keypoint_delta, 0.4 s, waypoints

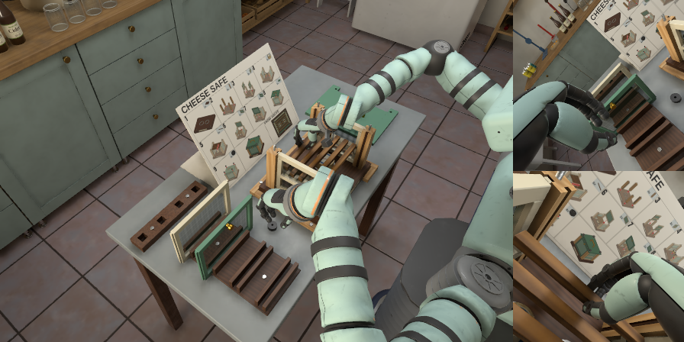R 138 791 784, -1 100 3, -78 -3 63, 9, tips 11 28 104, 21 49 105, 6 50 105. L 39 640 421, 0 100 0, 79 0 -61, 18, tips 12 -24 105, 20 -55 105, 5 -55 105. Base. Camera 917, 0 76 65, 100 0 0

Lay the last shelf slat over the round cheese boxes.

R498510497496500511512501500t502513496i498494499m500494497 L500500499503500498496500504t500501500i500500500m500500500
